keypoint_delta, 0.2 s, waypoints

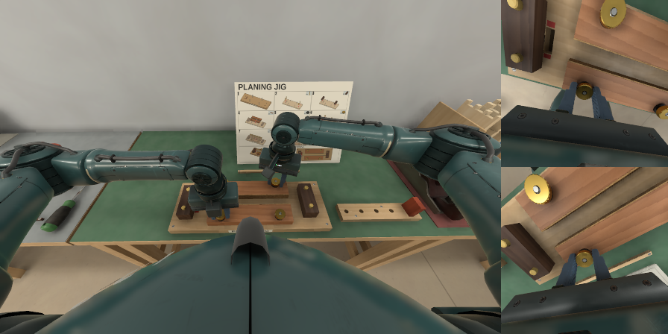R 83 445 326, -1 100 -1, -96 0 28, 29. L -86 443 211, 0 100 0, 100 0 9, 29. Base. Head 0 49. Camera 509, 0 75 66, 100 0 0

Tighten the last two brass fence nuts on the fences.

R500500501468500498532500499 L500500500470500488530500512 B500500500
